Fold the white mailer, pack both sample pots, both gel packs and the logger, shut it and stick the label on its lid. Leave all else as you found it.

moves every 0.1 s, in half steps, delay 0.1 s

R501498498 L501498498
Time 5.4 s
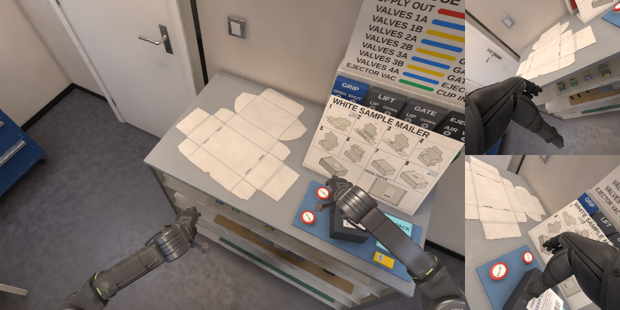C557 R566706345500600500509500600081t513490603i518589604m503590605r489590602l476588586e612684268 L462720327500600500491500400081t513510603i518411604m503410605r489410602l476412586e397696264

R501496498 L501494498
R501486498e499488502 L501486498e502486501
R501472498e499474502 L501472498e500472500
R501454498e499458502 L501456498e499456502
R501440496e497446501 L501442496e501446503
R501432496e496440501 L501430498e504440501
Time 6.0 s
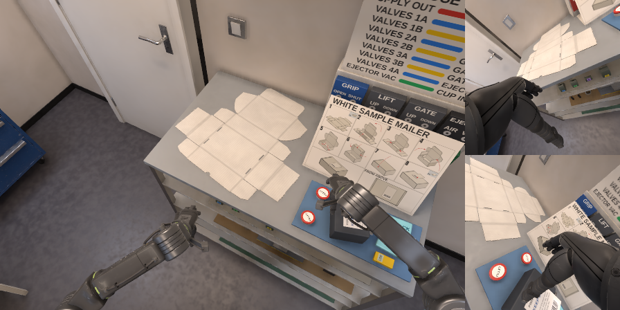C557 R566702345500600500509500600081t513490603i518589604m503590605r489590602l476588586e612681268 L462717327500600500491500400081t513510603i518411604m503410605r489410602l476412586e398693264

R501436498e497442501 L501436498e502442501
R501438498e497442501 L501436498e502442501
R501444498e499444502 L501442498e499444502
R501444498e499444502 L501442498e499442502
R501440498e499442502 L501440498e502442501
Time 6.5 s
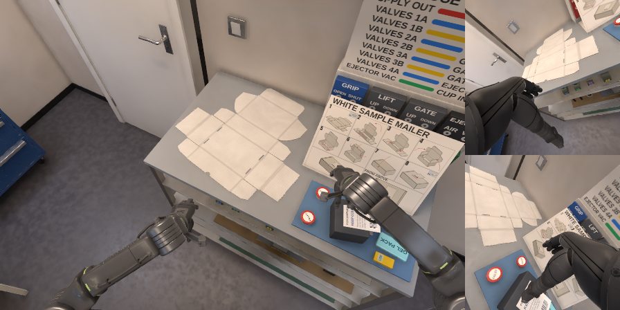C557 R566690345500600500509500600081t513490603i518589604m503590605r489590602l476588586e611670268 L462704327500600500490500400081t513510603i518411604m503410605r489410602l476412586e398681264

R501442498e499444502 L501442498e500442500
R499442497e499444502 L501444498e500444500
R499442497e499444502 L501442498e500444500
R501442498e499444502 L501442496e500444500
R501444498e499444502 L501444496e500444500
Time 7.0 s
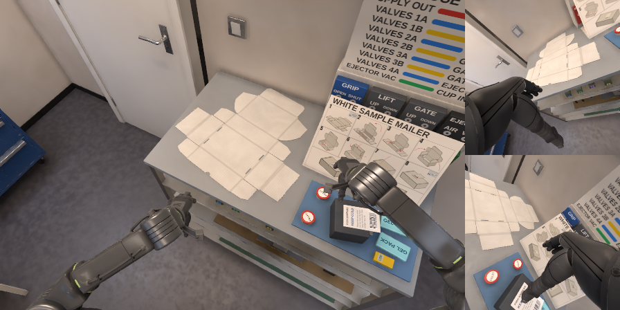C557 R566679345500600500509500600081t513490603i518589604m503590605r489590602l476588586e611658268 L462693327500600500491500400081t513510603i518411604m503410605r489410602l476412586e398670264

R501444496e499446502 L501444496e499444502
R501448496e502446501 L501446498e499446502
R501454496e504448501 L501454498e497448501
R501468498e504462501 L501468498e497460501
hold
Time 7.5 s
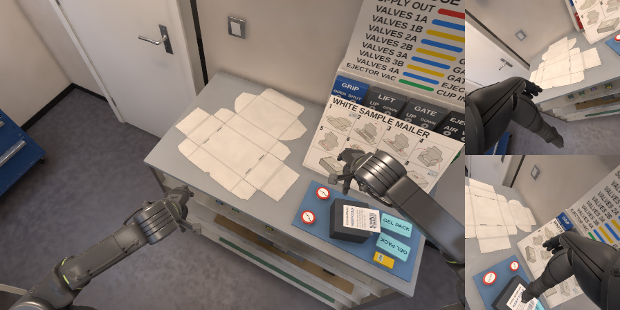C557 R566668345500600500509500600081t513490603i518589604m503590605r489590602l476588586e612648268 L462683327500600500491500400081t513510603i518411604m503410605r489410602l476412586e398659264

hold
hold
hold
hold
B500501499
B502507496
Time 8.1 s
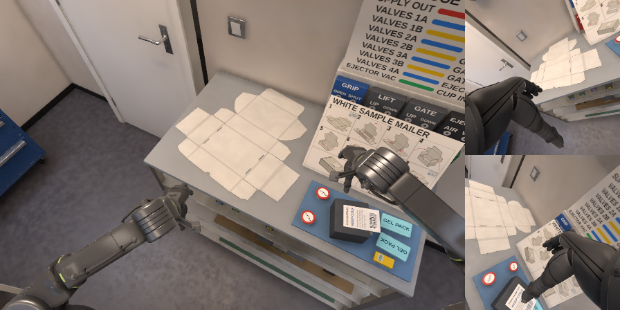C557 R566666345500600500509500600081t513490603i518589604m503590605r489590602l476588586e612645268 L462681327500600500490500400081t513510603i518411604m503410605r489410602l476412586e397657264

B504515490
B506523485
B508531480
B510539475
B512546470
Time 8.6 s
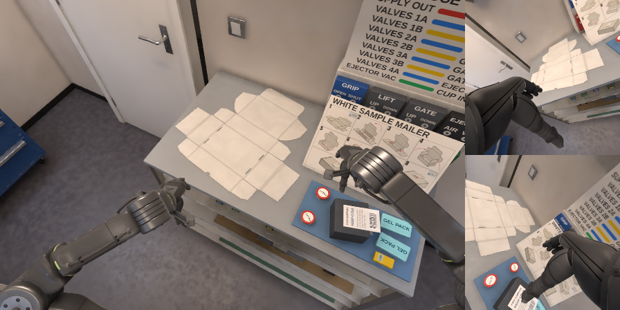C557 R563666346500600500513500599081t513490603i518589604m503590605r489590602l476588586e605645267 L458681332500600500486500401081t513510603i518411604m503410605r489410602l476412586e391657272

B514552466
B515557462
B516561459
B518565457
B519567456
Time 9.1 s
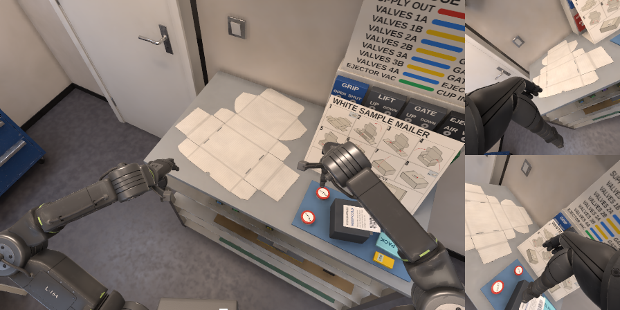C557 R552666349500600500526500597081t513490603i518589604m503590605r489590602l476588586e584645265 L447681349500600500474500404081t513510603i518411604m503410605r489410602l476412586e373656298

B519569455
B519569454
B519569454
B519567456
B518564458
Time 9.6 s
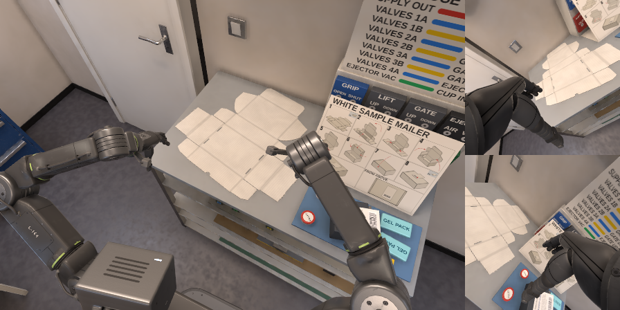C557 R539666356500600500542500591081t513490603i518589604m503590605r489590602l476588586e557645267 L435681373500600500458500409081t513510603i518411604m503410605r489410602l476412586e354657335

B516560460
B515556463
B514551467
B512545471
B510538475
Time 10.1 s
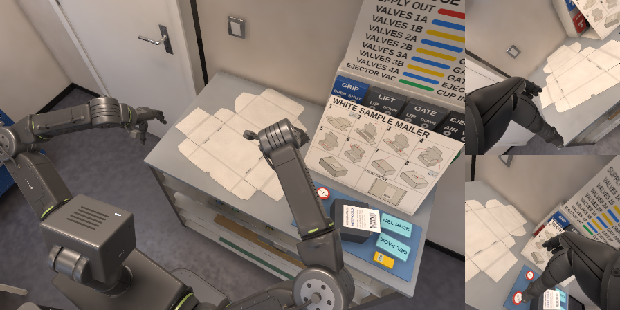C557 R529666363500600500554500584081t513490603i518589604m503590605r489590602l476588586e535645273 L429681395500600500445500416081t513510603i518411604m503410605r489410602l476412586e343656369

B508530480
B505522485
B503514491
hold
hold
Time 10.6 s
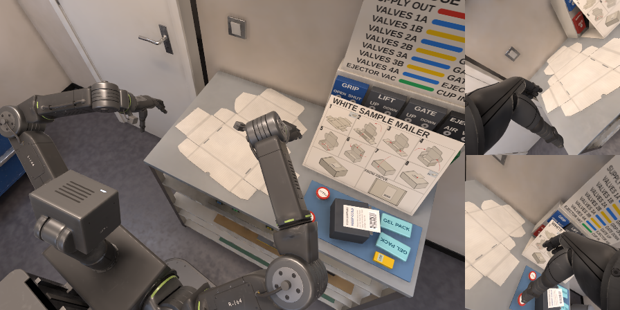C557 R525666367500600500560500580081t513490603i518589604m503590605r489590602l476588586e525645276 L427681406500600499440500420081t513510603i518411604m503410605r489410602l476412586e340656385

hold
hold
hold
hold
hold
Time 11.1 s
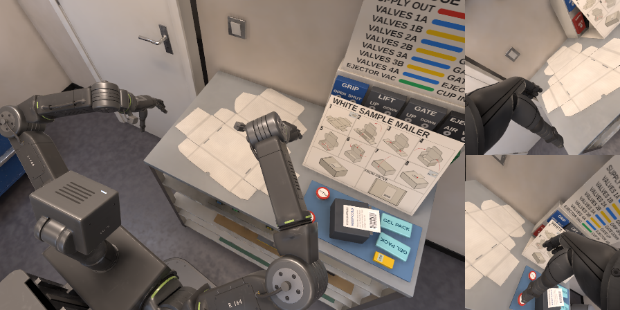C557 R525666367500600500560500580081t513490603i518589604m503590605r489590602l476588586e524645276 L427681405500600500440500420081t513510603i518411604m503410605r489410602l476412586e340657386

hold
hold
Lt515493502i501494498m500497500
Lt540468497i502483491m500486497r499494498l499499499
Lt549442483i503476485m500473490r498483492l497495497
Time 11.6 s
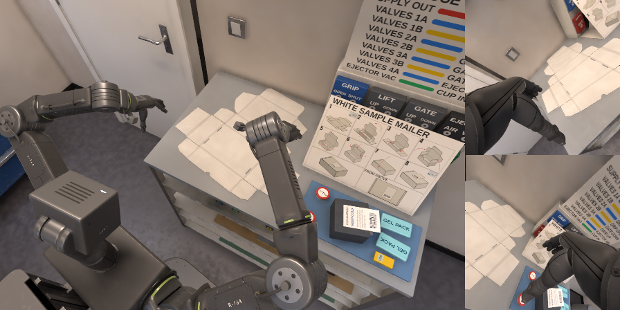C557 R525666367500600500560500580081t513490603i518589604m503590605r489590602l476588586e524645276 L427681406500600500440500420081t522507605i518408603m503408605r489410602l476412586e340657386

Lt530426466i504475480m500473488r497479488l493490492
Lt498434463m500477485r497478485l492487489
Lt484459476m500488490r498488491l493488487
Lt486483490i501497497r499493494l497496495
Lt492496499i501502502m501506505r500499499l499498498
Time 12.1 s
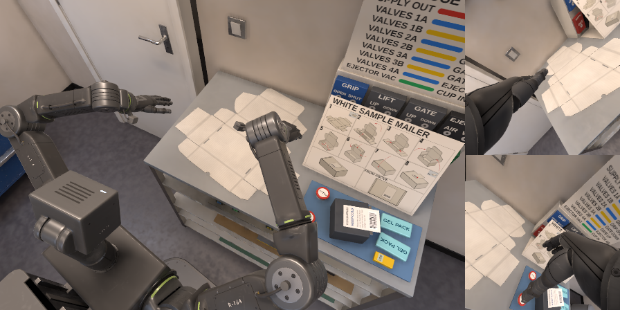C557 R525666367500600500560500580081t513490603i518589604m503590605r489590602l476588586e524645276 L427681406500600500440500420027t554418565i522382585m503373588r486382586l468399575e340657386

Lt493504507i501508507m501540519r501521513l500507505
Lt490511512i502513511m501581503r504567511l505537513
Lt484515512i502516511m501581462r506583477l512565495
Lt482513508i501513508m500548448r504558453l513558465
Lt488505502i500511505r502520455l513526458
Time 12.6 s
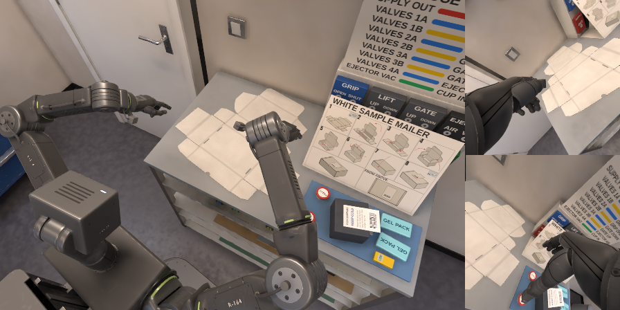C557 R525666367500600500560500580081t513490603i518589604m503590605r489590602l476588586e524645276 L427681406500600500440500420000t536428578i525398597m504464576r491462582l472458582e340657386

Lt495503501i499508504r500501479l504504477
Lt499503501l500500494
Li500502501l500500498
Rt515507502i501506498m500503500 Lt500502500m500499499
Rt540533497i502517491m500513497r499506498l499501499
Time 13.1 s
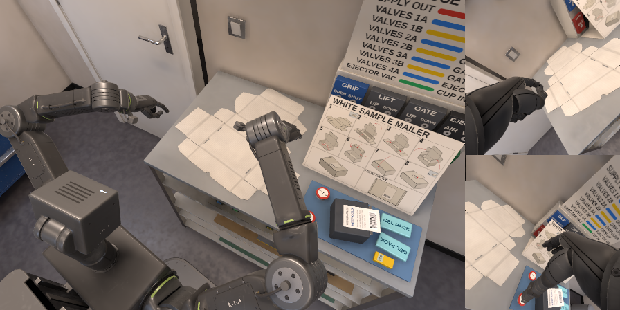C557 R525666367500600500560500580081t513490603i518589604m503590605r489590602l476588586e524645276 L427681406500600500440500420000t528434580i524408602m504467554r491468549l481469548e340657386

Rt549558483i503524485m500527490r498518492l497505497 Ll500500499
Rt530574466i504525480m500527488r497522488l493510492
Rt498566463m500521487r497522484l492513489 Ll500499499
Rt483541476m500512490l493512487
Rt486516491i500503497r499505495l497504495
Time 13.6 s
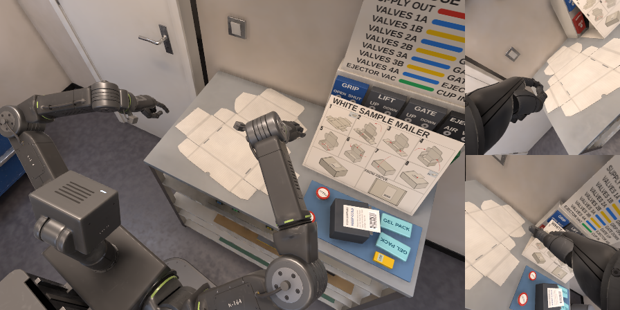C557 R525666367500600500560500580032t561576568i522617586m503623591r486616587l469598578e524645276 L427681406500600500440500420000t528434579i524408602m504466553r491468549l481469546e340657386

Rt491504500i501498502m501495504r500499501l499502498
Rt494496507i502492507m501460518r501478515l500493505
Rt490489512i503487511m501419502r504433510l505463513
Rt484485512i502484511m501419461r506417476l512435495
Rt482487508m500453452r504443452l513442464
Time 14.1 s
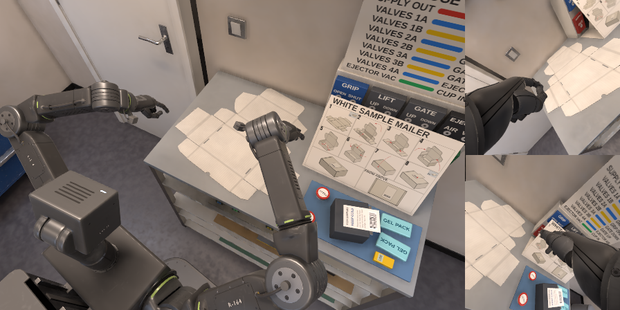C557 R525666367500600500560500580000t543577575i525608594m504561601r488569601l469574590e524645276 L427681406500600500440500420000t528434579i524408602m504466553r491468549l481468546e340657386

Rt488494502i500491505m500489468r502480459l513474458
Rt495496500i499492504l504497477
Rt499497501m500500495r500500495
Rm500500496r500501496l500500497
Rt500498501r500500498l500500498 L501500498
